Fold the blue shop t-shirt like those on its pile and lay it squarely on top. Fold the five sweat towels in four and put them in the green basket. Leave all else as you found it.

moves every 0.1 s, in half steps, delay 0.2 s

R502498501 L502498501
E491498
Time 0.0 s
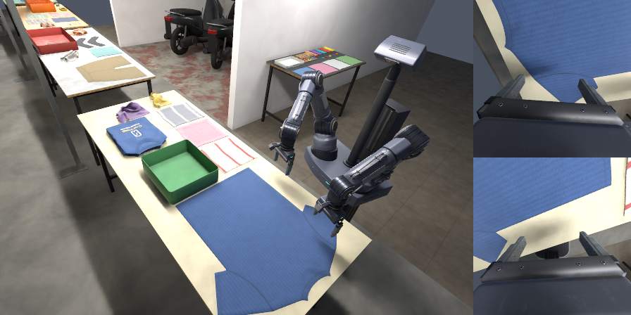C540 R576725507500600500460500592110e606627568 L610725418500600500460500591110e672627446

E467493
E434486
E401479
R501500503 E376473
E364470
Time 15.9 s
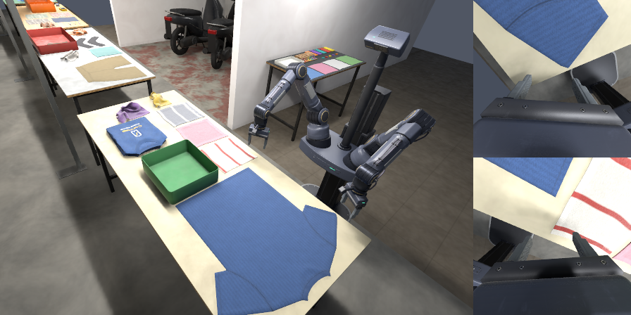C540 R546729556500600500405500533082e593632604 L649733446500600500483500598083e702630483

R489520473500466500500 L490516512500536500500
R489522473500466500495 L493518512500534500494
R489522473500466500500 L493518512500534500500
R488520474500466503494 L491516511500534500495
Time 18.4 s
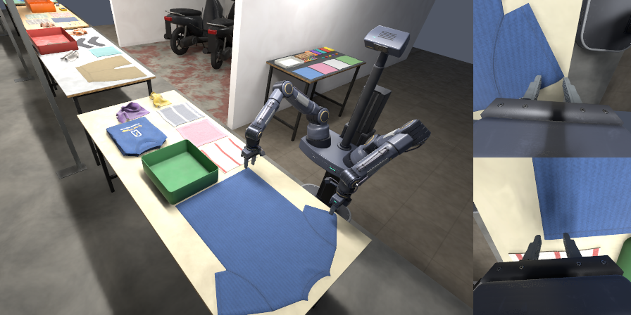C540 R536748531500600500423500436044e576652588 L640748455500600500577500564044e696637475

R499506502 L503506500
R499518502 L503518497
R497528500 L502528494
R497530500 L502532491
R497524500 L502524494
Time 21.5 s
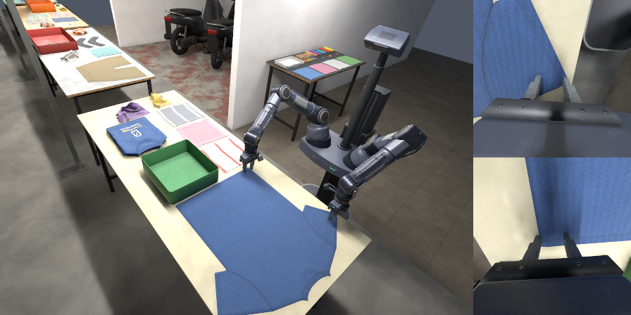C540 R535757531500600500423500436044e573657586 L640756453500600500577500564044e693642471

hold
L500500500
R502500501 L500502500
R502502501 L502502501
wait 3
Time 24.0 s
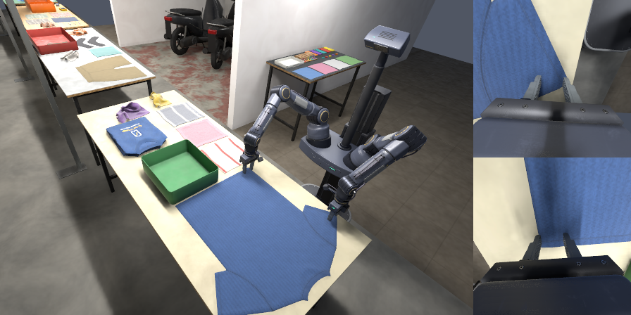C540 R535758531499600500423499436044e573657586 L640758453500600500577500564044e692642471

R503506503 L502502501500500500504
L502504501500500500490
hold
R503506503501500498494 L502502501500500500494
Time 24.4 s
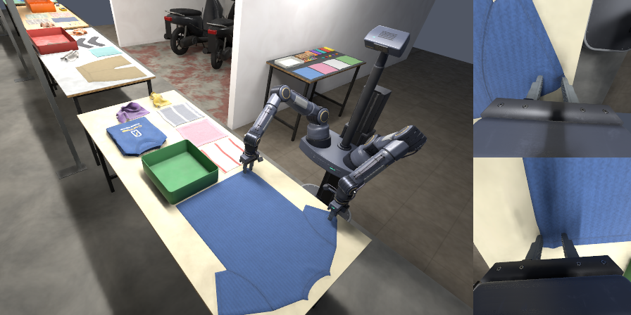C540 R535758531499600499423499436037e573657586 L640758453500600500577500564037e692642471

hold
L502504501500500500504
hold
R505506504501500498494 L502502501498500499497
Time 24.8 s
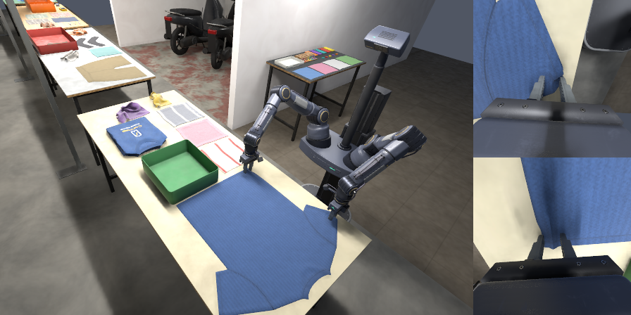C540 R535758531499600499423499436032e573657586 L640758453500600500577500564029e692642471

hold
hold
L502504501500500500493
hold
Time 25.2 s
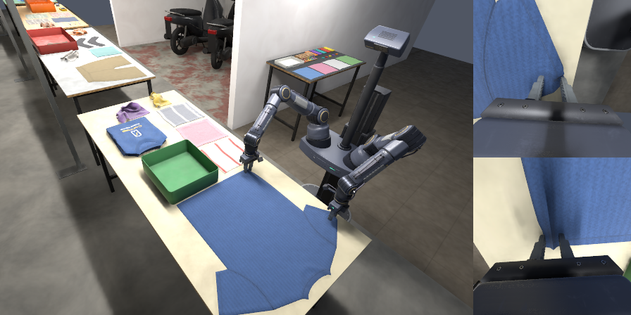C540 R535758531499600499423499436026e573657586 L640758453500600500577500564031e692642471

hold
R503506503501500498495 L502504501500500500494
hold
hold
hold
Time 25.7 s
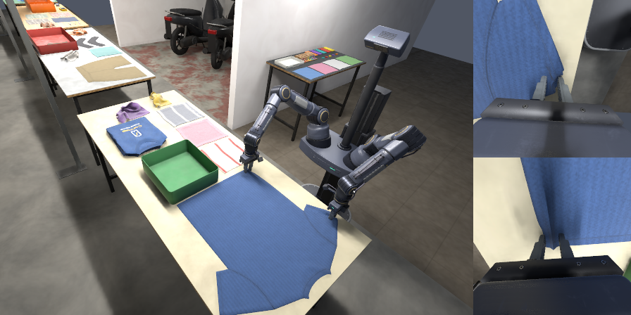C540 R535758531499600500423499436026e573657586 L640758453500600500577500564021e692642471

hold
hold
R503506503501500498493 L503504503500500500494
hold
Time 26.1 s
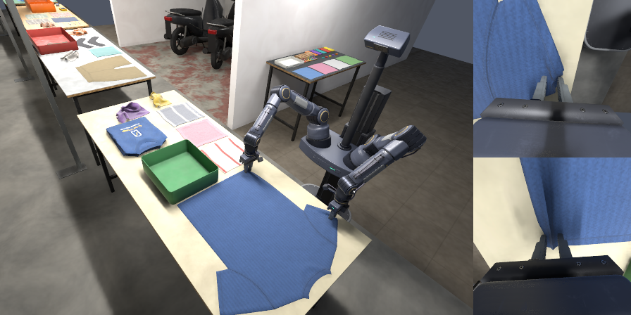C540 R535758531499600500423499436021e573657586 L640758453500600500577500564021e692642471

hold
hold
hold
hold
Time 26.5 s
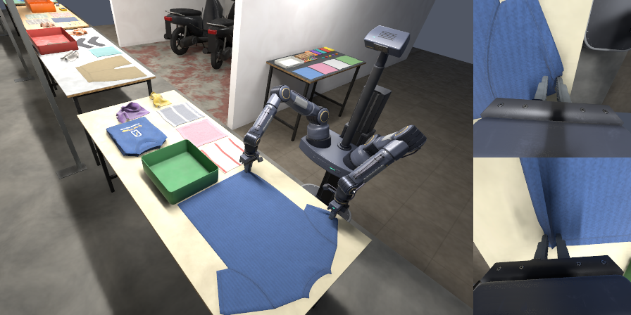C540 R535758531499600500423499436015e573657586 L640758453500600500577500564016e692642471

R505506504500500500495 L502504501500500500494
hold
R502506504501500498495
R502506504501500498504
R503506503501500498509
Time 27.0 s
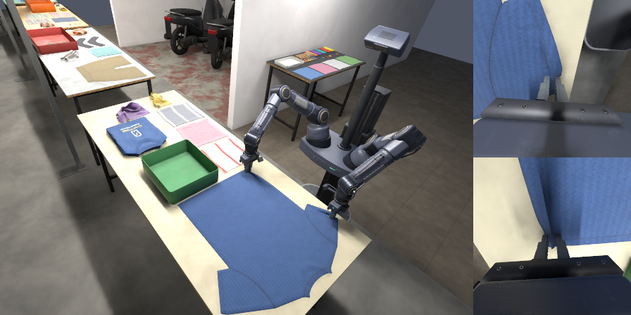C540 R535758531499600499423499436015e573657586 L640758453500600500577500564010e692642471

hold
R503506503501500498497 L502504501500500500497
hold
R503506503500500500496
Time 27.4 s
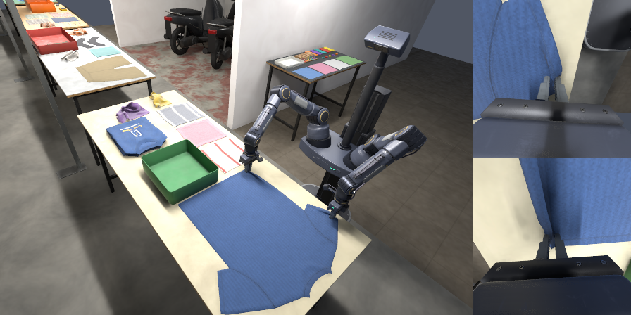C540 R535758531499600500423499436010e573657586 L640758453500600500577500564010e692642471

R503506503500500500504
hold
hold
R503506503501500498490
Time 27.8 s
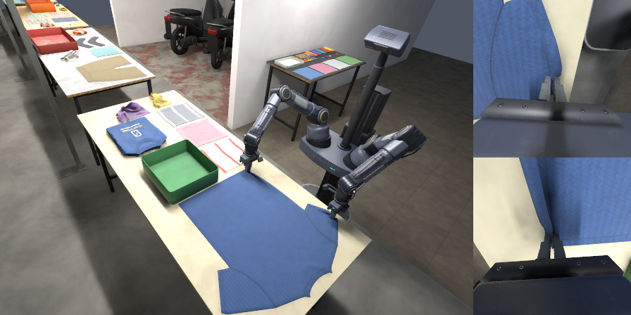C540 R535758531499600500423499436006e573657586 L640758453500600500577500564006e692642471

hold
hold
hold
hold
hold
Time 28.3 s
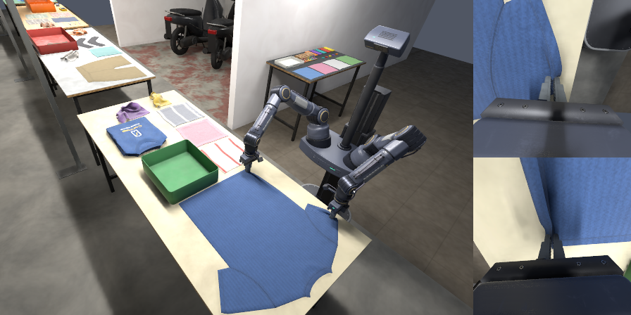C540 R535758531499600500423500436004e573657586 L640758453500600500577500564006e692642471

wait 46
R503496505 L506492502
R506484505 L507482504
R506474505 L505476504
R506470505 L503472505
R506472505 L505472504
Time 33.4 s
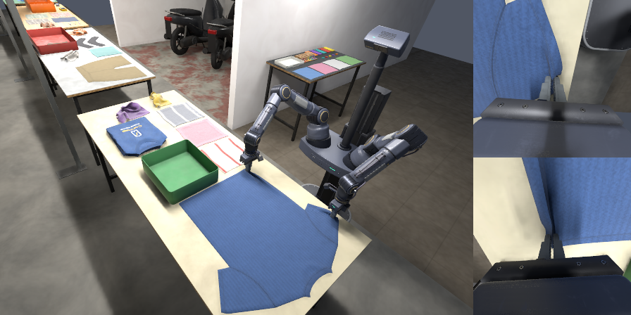C540 R535756531500600500423500436004e573656586 L641755454500600500577500564006e693641472

R505472504 L505474504
R503482503 L503484503
L503494503
hold
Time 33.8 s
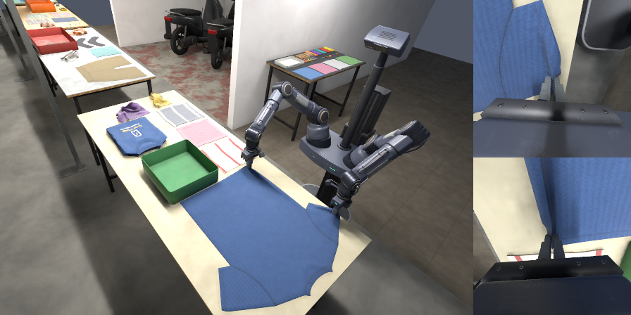C540 R536750532500600500423500436004e575653588 L641750454500600500577500564006e696638474

R502498501
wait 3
R503500503
R509500508 L509498508
R518498515 L518498515
R524498521 L527498520
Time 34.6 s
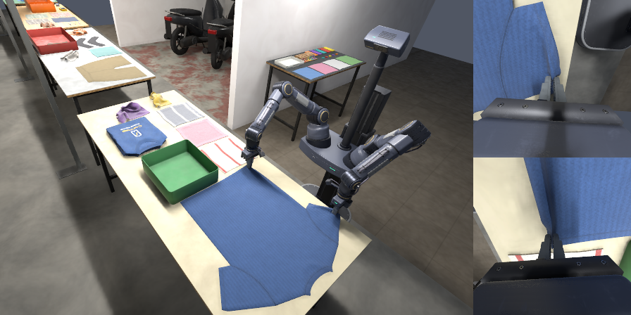C540 R537750532500600500423500436004e575652588 L641750454500600500577500564006e696638474

R528500523 L529500522
R531500526 L531500526
R536500528 L534498528
R540500531 L538498529
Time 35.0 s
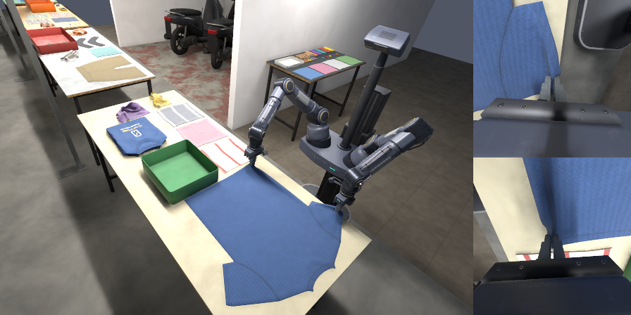C540 R541750536500600500423500436004e577649591 L647750459500600500577500564006e699636476

R540500533 L541498532
R540500533 L540498533
R543500533 L543500536
R544500535 L544500535
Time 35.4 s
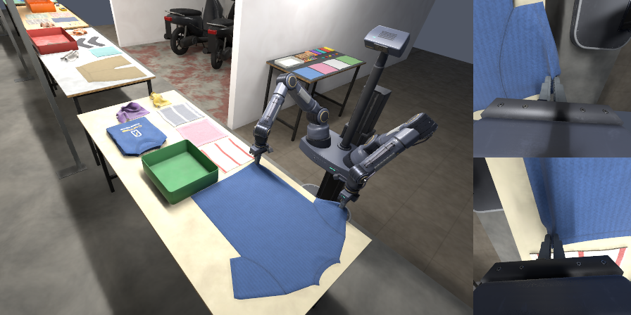C540 R548750542500600500423500436004e580644596 L654750464500600500577500564006e703632480

R543500536 L544498535
R541500535 L543498533
R541500532 L541500532
R540500531 L540500531
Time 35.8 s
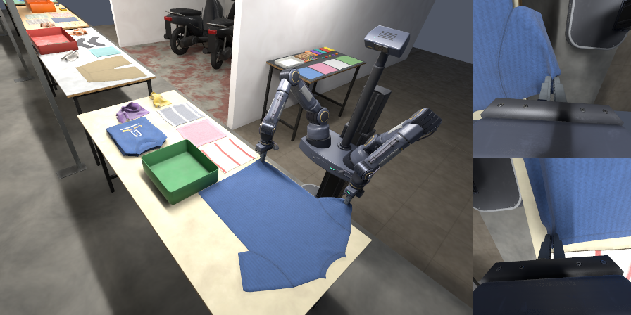C540 R558750550500600500423500436004e584639600 L663750472500600500577500564006e708629484

R536500528 L536498528
R532500527 L533498526
R531500526 L531500526
R526500522 L526500522
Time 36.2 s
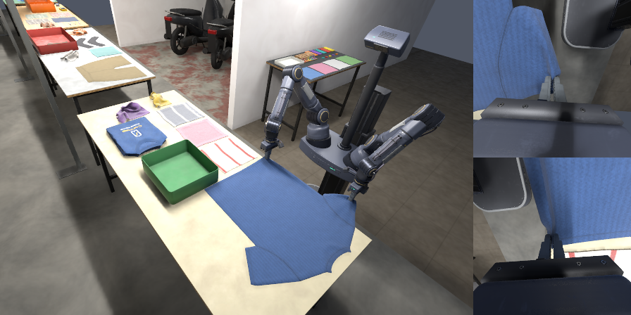C540 R566751556500600500423500436004e588635604 L671750479500600500577500564006e713626489

R521498518 L521500518
R514498512 L512498510
L506498505
hold
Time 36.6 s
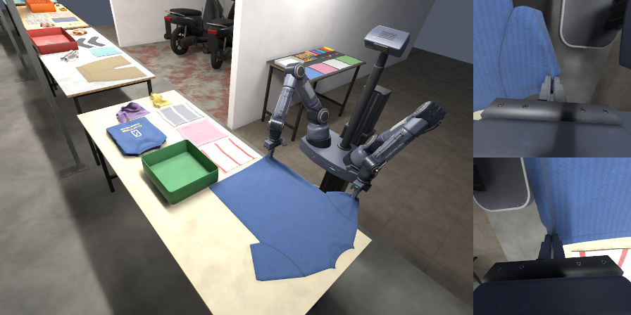C540 R570751560500600500423500436004e591632607 L676750482500600500577500564006e715624492

hold
hold
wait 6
R505498504 L506500505
R509498508 L511500509
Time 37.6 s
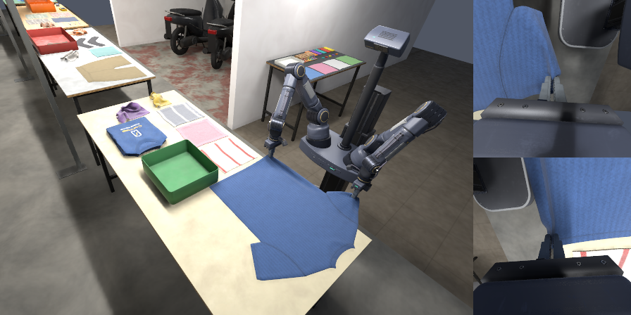C540 R571751561500600500423500436004e591632607 L676750483500600500577500564006e716624493

R512498510 L515498510
R512498510 L517498511
R512498510 L515496513
R512496510 L512492510
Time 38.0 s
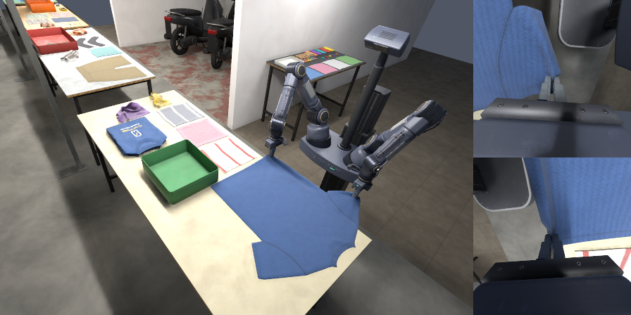C540 R572751562500600500423500436004e592632608 L678750484500600500577500564006e717624494

R511494509 L509488508
R508494506 L506484505
R505492504503500497500 L500476500501500498500
R503490503506500492500 L494466495504500495500
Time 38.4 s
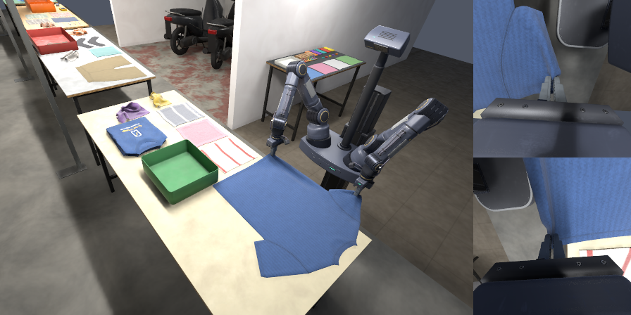C540 R575750564500600500423500436004e594630609 L680748486500600500577500564006e719623497

R498488499508500491500 L486458491504500495500
R497486497509500489500 L479454488504500495500
R494484495509500489500 L473450482504500495500
R491484492508500491500 L470448477505500494500
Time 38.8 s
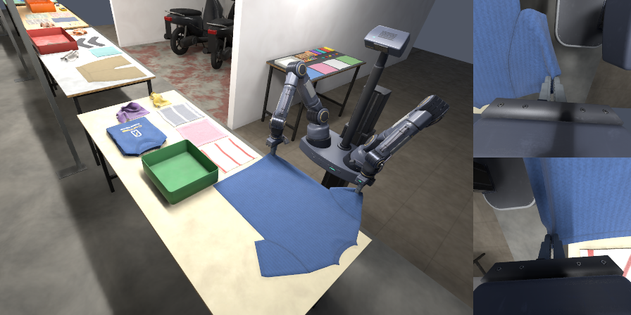C540 R575748563505600504423507436004e593631609 L678741485503600502577497564006e722621501

R491486492509500489500 L467448474505500494500
R491486492510500488500 L466448472506500492500
R491486492510500488500 L463454469506500492500
R489486491510500488500 L462460468505500494500
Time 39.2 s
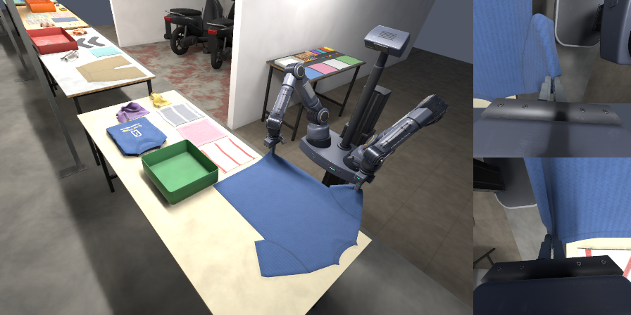C540 R573745562513599511424517437004e591633607 L671730479507600506576491564006e722621502

R489488491510500488500 L459466468505500494500
R489490491510500488500 L457468467506500492500
R489492491509500489500 L459476465506500492500
R488492490506500492500 L459484465505500494500
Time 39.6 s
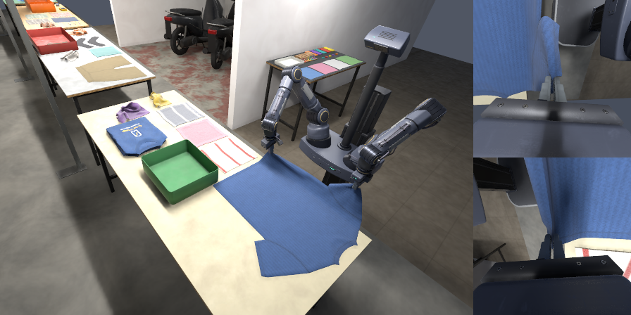C540 R570742560522596519426529439004e587636603 L663721472512599511576484563006e717623496

R489494491506500492500 L459488468505500494500
R489496491505500491500 L460492469505500494500
R489496491505500491500 L462494471504500493500
R489498491506500492500 L465496470504500493500
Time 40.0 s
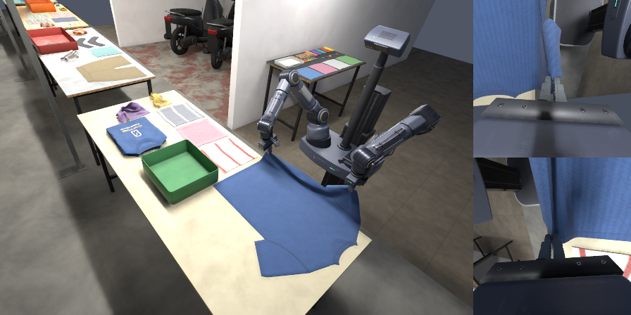C540 R568741557528593524428537441004e584640599 L654718465517597515575477562006e708626488

R491498492507500495500 L468496473504500495500
R491498492504500495500 L472498477503500497500
L483498489501500498500
R499498502501500498500
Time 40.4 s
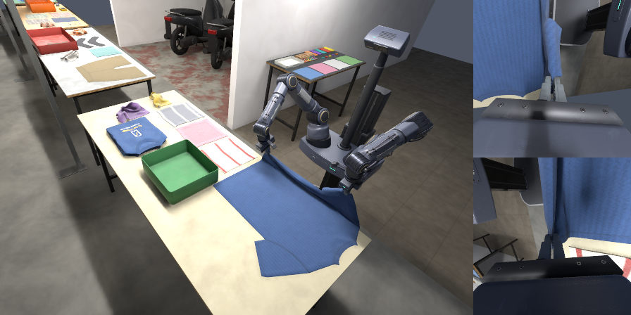C540 R565741555533590528430543442004e581644595 L646717458522596518574472561006e699631481

hold
hold
hold
hold
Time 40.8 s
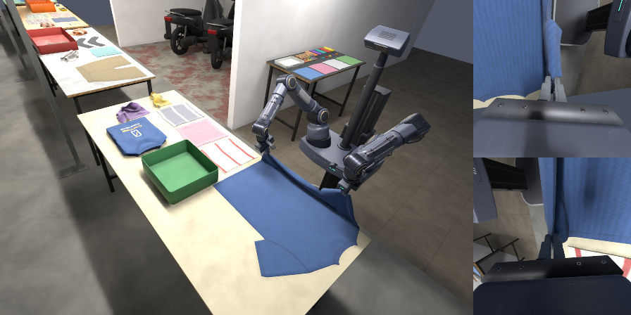C540 R564741555534590528431544443004e580645594 L644717457522596519573471561006e697633480

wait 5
R503498503 L503498503
R505498504 L505498504 B502500500
R506500505 L506498505 B504500500
R508500506 L508500506 B505500500
R511500509 L511500509 B506500500
R514498512 L515498513 B507500500
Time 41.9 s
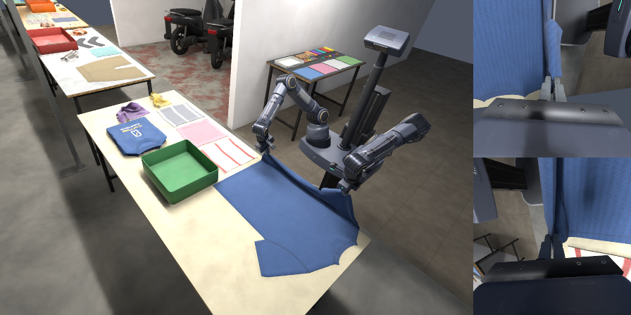C540 R564741555534590528431544443004e580644594 L644717457522596519573471561006e697632480

R515498513 L515498513 B509500500
R515498513 L517498514 B510501499
R517498514 L517498514 B511501499
R518498515 L518500515 B511500500
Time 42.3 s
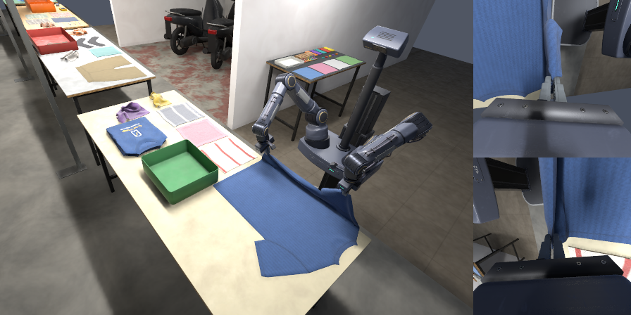C540 R564741555533590528431544443004e578643593 L645717458522596519573471561006e697631479

R521498518 L521498518 B513500500
R522500521 L523498519 B514500500
R523500519 L525498521 B515501499
R525498521 L526500522 B515501500
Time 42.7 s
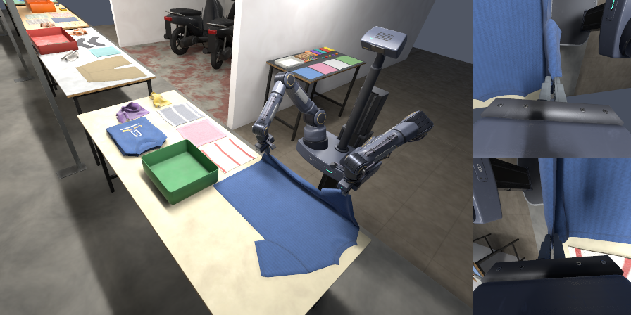C540 R564741555533590528431544443004e577640593 L645717457522596518574471561006e696629478

R526498522500498500500 L526498522 B516501499
R525498521 L526498522 B516500500
R525498523 L526498525 B517500499
R526500525 L528500523 B517500500
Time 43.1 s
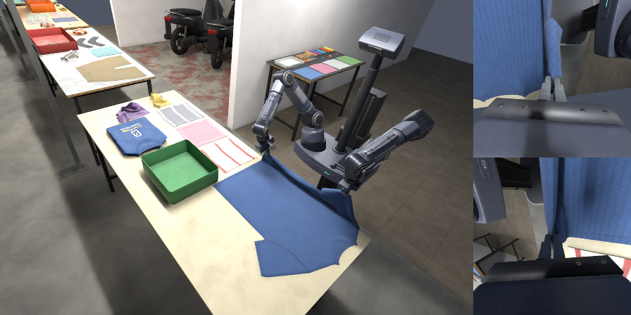C540 R565741555533590528431544442004e574638591 L645717457522596518574471561006e695627477

R526498525 L528500523 B517501499
R528498523 L529498524 B517501500
R528498523 L528498523 B517501499
R528500523 L528498523 B517500500
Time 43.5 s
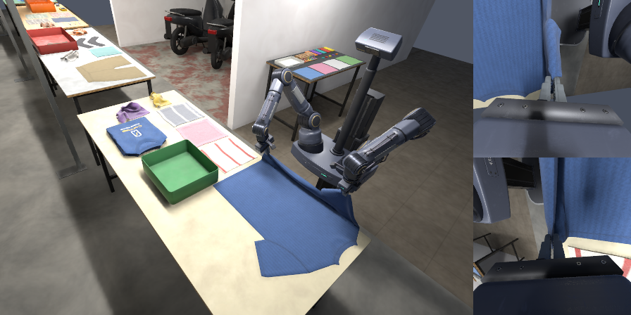C540 R564741555533590528431544442004e572635590 L645717457522596518574471561006e695625476

R526500522 L526498522 B517500499
R526498522 L528498523 B516500500
R525498520 L526498522 B516501500
R525498520 L526498522 B516501500
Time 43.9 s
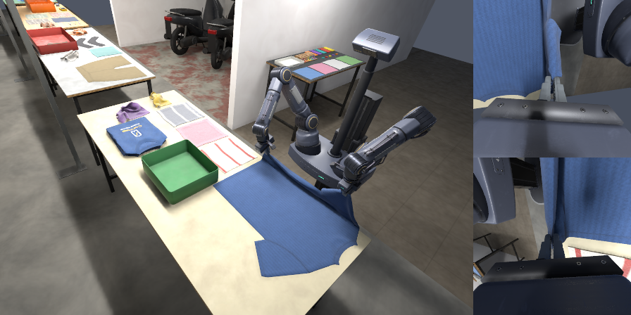C540 R564741555533590528431544443004e569632588 L645717457522596518574471561006e694623476

R522498521 L523500519501498498500 B515501499
R520498519 L522500521 B514500499
R522500518 L520498519500500500500 B513500499
R520500517 L520498517 B512500500
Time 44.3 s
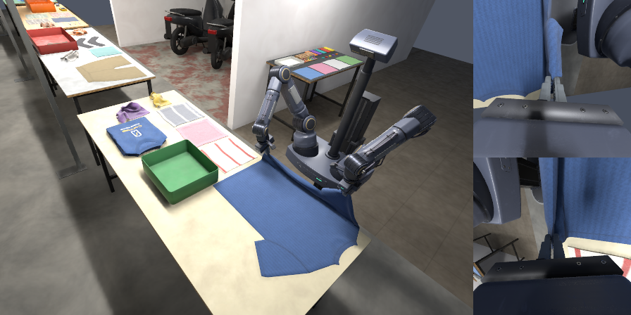C540 R564741555533590528431544443004e567630586 L645717457523595519573470561006e693621475

R518498515 L518498515 B511500500
R515498513 L517498514 B510500500
R514500511 L515500513 B509501500
R511500512 L514500511 B508501500
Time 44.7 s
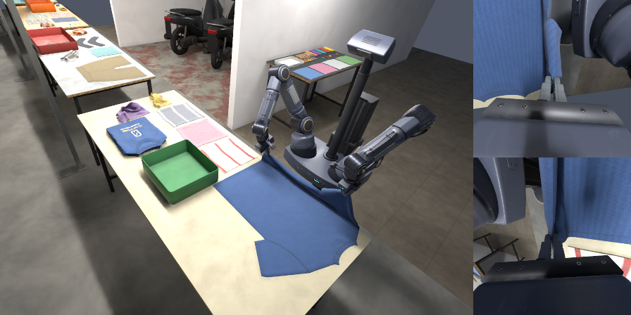C540 R564740555533590528431544443004e566629585 L644717457523596519574471561006e692620475

R512498510 L514498509 B507500500
R509498508 L509498508 B505500500
R506498505 L506500508 B504500500
R506498505
